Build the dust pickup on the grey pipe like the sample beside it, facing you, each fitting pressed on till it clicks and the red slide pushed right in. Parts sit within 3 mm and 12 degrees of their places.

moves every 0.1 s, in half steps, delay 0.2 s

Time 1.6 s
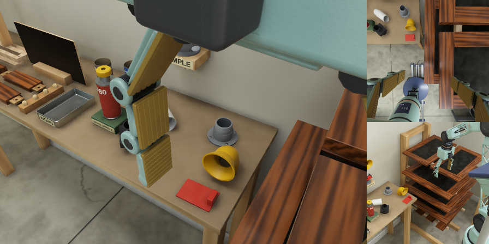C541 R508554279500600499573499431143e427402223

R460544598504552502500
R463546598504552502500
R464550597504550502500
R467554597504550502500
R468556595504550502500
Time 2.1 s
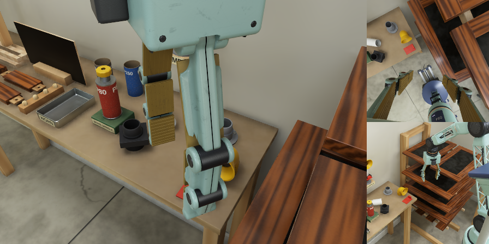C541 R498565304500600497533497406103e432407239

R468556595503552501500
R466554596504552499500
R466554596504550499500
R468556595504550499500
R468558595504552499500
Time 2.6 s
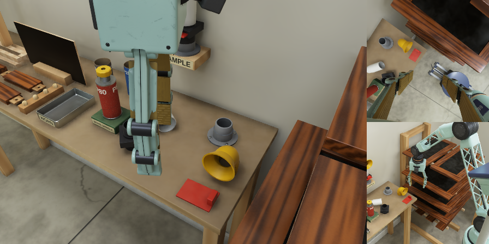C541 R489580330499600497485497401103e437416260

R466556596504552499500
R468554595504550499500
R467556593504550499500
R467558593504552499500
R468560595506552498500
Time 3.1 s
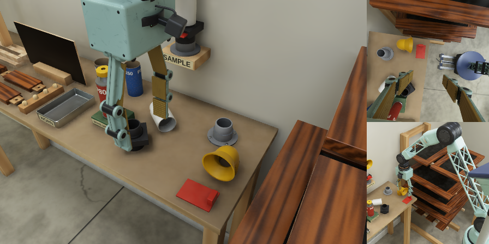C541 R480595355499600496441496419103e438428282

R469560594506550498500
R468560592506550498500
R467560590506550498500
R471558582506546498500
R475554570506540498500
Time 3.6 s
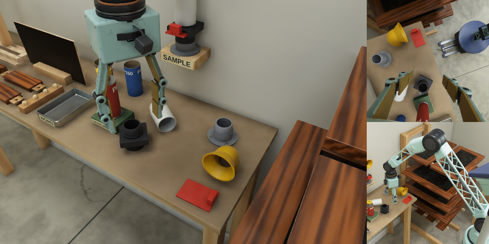C541 R471611380499600497410498456103e437443302

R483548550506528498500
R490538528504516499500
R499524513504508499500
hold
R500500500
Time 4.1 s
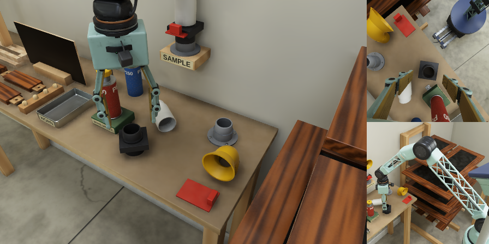C541 R466623393500600498402500482103e435456316

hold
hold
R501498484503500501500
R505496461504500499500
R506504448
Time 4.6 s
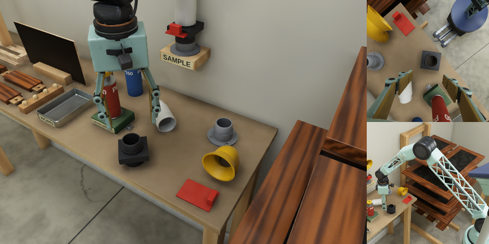C541 R466624394500600500402500482103e435456316

R504520456
R502544472
R503560483
R503560493
R501548497
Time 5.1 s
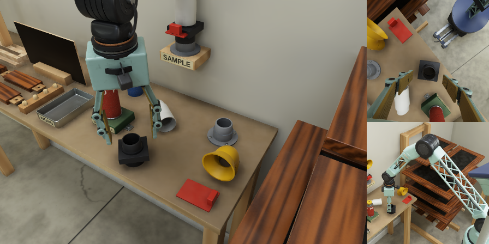C541 R467630383501600502402501482103e437453312

R499524498
hold
hold
R500498500498500501460
R500500500498500501460
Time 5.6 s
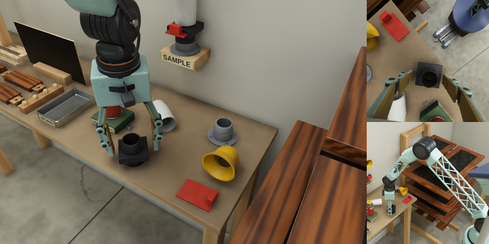C541 R467638383501600502402501482103e440459317

R500502500500500500460
hold
R500500500500500500460
R500498500500500500460
R500500500500500500490
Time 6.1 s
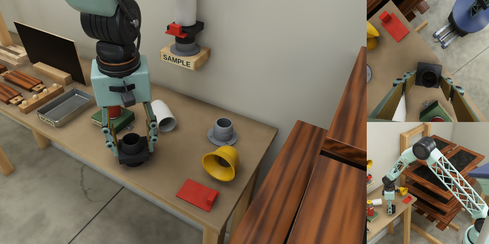C541 R467638383500600501402500482076e440459317

R500500500500500500490
R500500500500500500490
hold
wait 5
R504482502500498500500
R513466505500496500500
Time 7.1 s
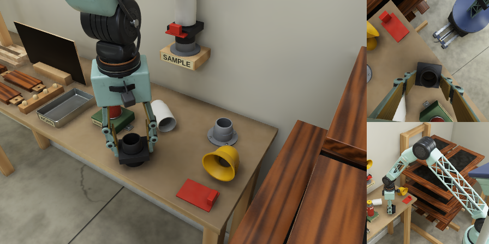C541 R467638383500600501402500482075e440459317

R534460511500488500500
R557470519500478500500
R578472526500470500500
R593468533502464499500
R604468536501460497500
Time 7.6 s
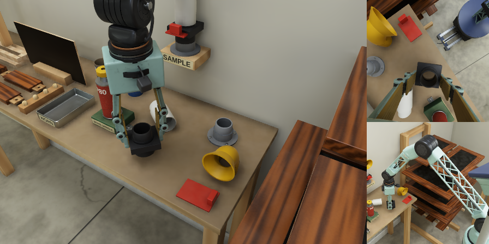C541 R476631386500600501405500470075e442457314

R607470536502458496500
R606470539502458496500
R605472537502460496500
R605478537501460497500
R601488535501462497500
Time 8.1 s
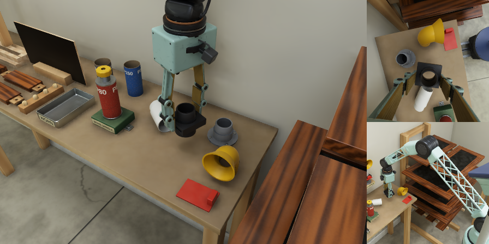C541 R504622395499600501423500437075e456465313

R586498531503468498500
R567508524503476498500
R542516515504484495500
R520522508502492496500
R507514503
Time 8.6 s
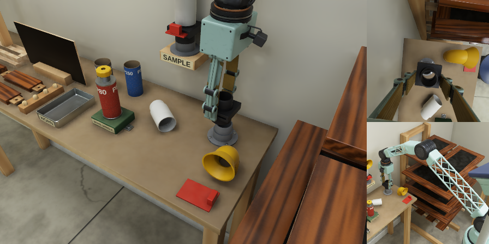C541 R526620403498600500445499417075e469479316

R501506502
hold
hold
hold
R500502500
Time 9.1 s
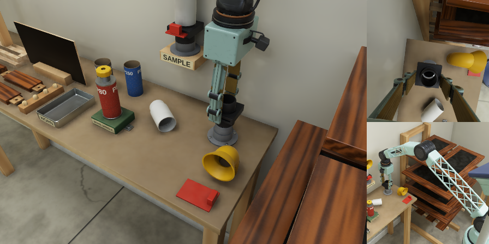C541 R528623404499600501446501416075e470482317

R500506500
R500508500
R500510500
R500510500
R500512500
R500512500
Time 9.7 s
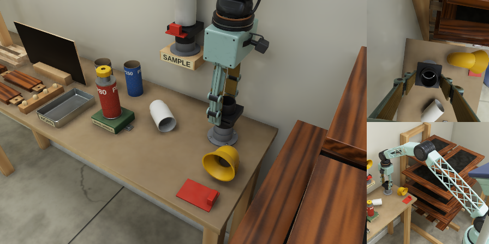C541 R528625404499600501446500416075e470483317

R500512500
R500510500
R500510500
R500512500
R500512500
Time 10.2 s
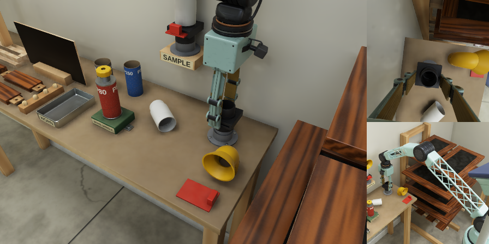C541 R528628404499600501446500416075e471485318

R500510500
R500508500
R500510500
R500514500
R500518500
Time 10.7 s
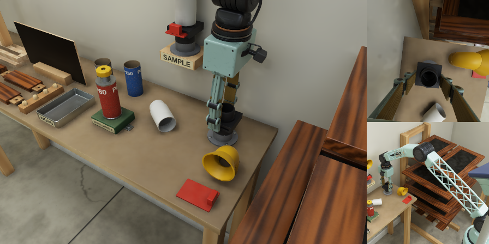C541 R528631404499600501446500416075e471486319

R500522500
R500528500
R501530502
R501536502
R501540502
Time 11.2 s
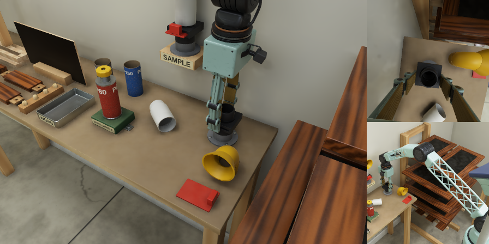C541 R528631404499600501446500416075e471487319

R501504502
hold
hold
hold
hold
hold
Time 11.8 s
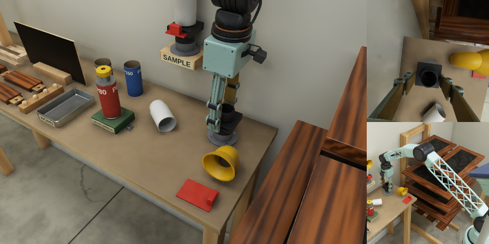C541 R528631404499600501446500416075e471486319

R501502502
R501500502
hold
hold
R500500500
hold
hold
hold
R500500500500500500527
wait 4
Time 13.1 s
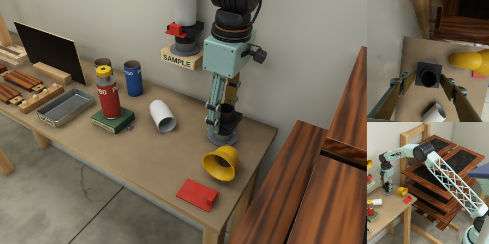C541 R528631404499600501446501416094e471486319

hold
R500490500
R498464501
R491444504500504500500
R472448509502510499500
R449468513503518498500
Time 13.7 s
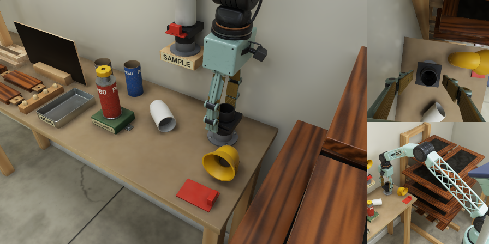C541 R528628404499600501446501416103e471484318

R421484512505530497500
R401492507507540495481
R391500497505548497500
R391502499505548497500
R393510520502542496500
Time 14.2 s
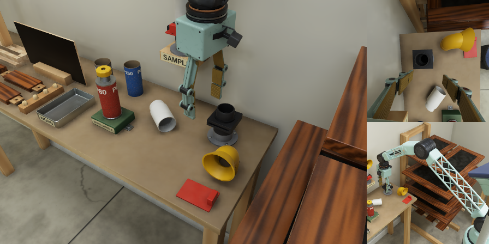C541 R512620406503600505429506430103e459471316

R404516541499534496500
R430520553498526497500
R455522548498516497500
R478526532499508498500
R491526516
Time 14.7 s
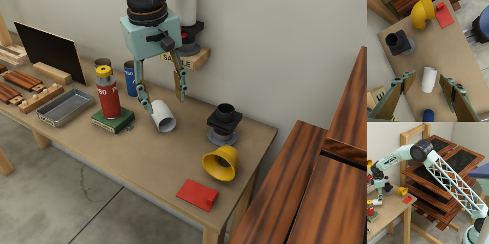C541 R486623413510599506409512460084e441466322

R501514502501500502500
hold
R500498500
hold
R500508500
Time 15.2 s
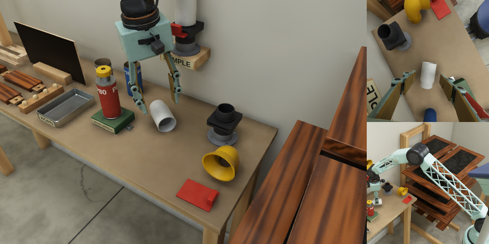C541 R483627417511599504408512464084e439472326

R504528499
R507546500501500502500
R507554503
R506546501
R503536501
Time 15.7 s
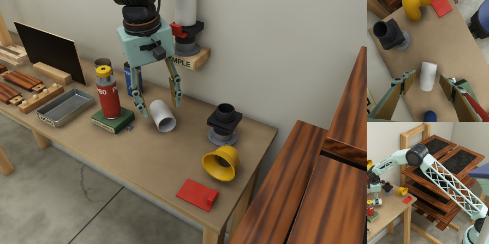C541 R484632417511599504408512463084e441475328

R503522501
hold
hold
hold
R500500500500500500460
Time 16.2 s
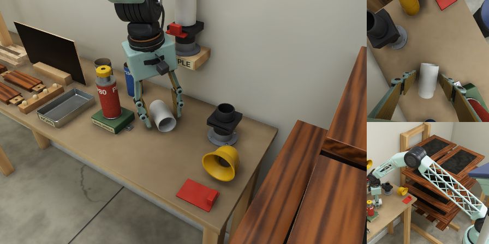C541 R485641418510599505408511464084e443480330

R500500500500500500460
R500500500500500500460
hold
R500500500500500500460
R500500500500500500460
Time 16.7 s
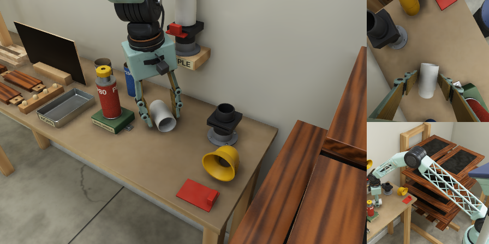C541 R485640418510599505408511464068e443480330

R500500500500500500490
R500500500500500500490
R500500500500500500490
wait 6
R501484497497492499500
R502470492495484496500
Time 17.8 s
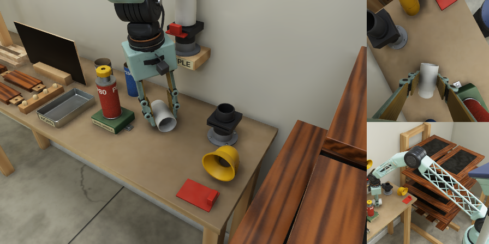C541 R485641418510599505408511464055e443480330

R505466487490474492500
R508476483483464490500
R511480478478454489500
R516480477477448487500
R517478479475448485500
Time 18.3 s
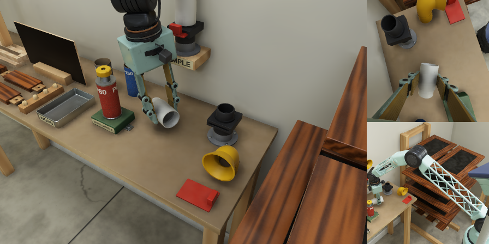C541 R486634414515599499419512442055e441476329

R517480479473448485500
R519478478471448486500
R521480478471448486500
R523478480468450485500
R521478481468450485500
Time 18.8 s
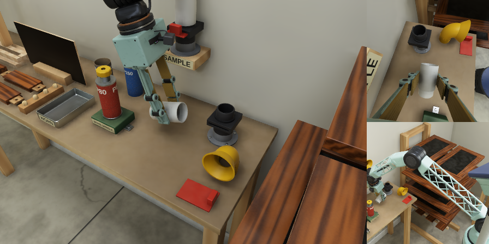C541 R491629408529595488458501409055e436476330

R522480483467450486500
R522480483465452488500
R523480484465452488500
R524480486464452486500
R523478487462454487500
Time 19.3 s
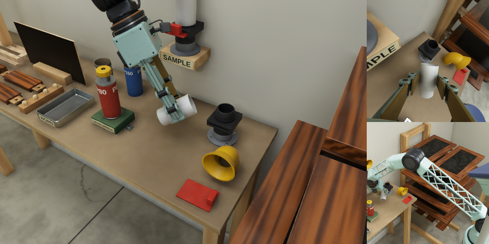C541 R497623403546586479501475403055e431477332

R524480489460454488500
R525480488459456489500
R527480489462456490500
R525480490459456489500
R524480493459456489500
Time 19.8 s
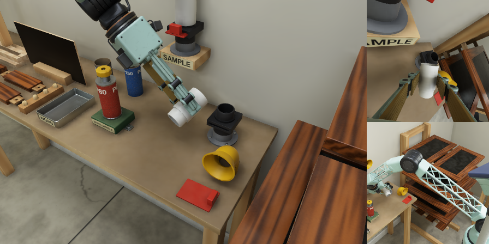C541 R503618399563574475536443426055e427478335

R524482493457458490500
R526482492456460489500
R525482495456462489500
R524482496456462489500
R522484497453464488500
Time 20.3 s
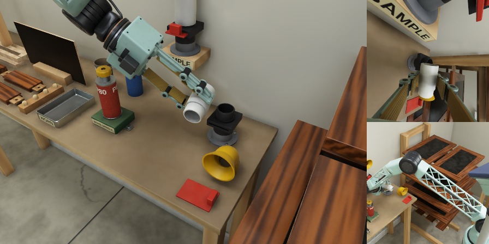C541 R510613397578559477552420471055e425479336

R522484497453464488500
R522486500454466486500
R521486498454466486500
R518490502452468487500
R519490499451470485500
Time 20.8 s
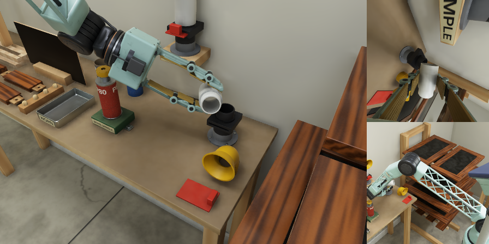C541 R517609397590542484544414525055e423482338

R518494502452470482500
R517496503452470482500
R516496506450472481500
R516496506452474479500
R516498509452474479500
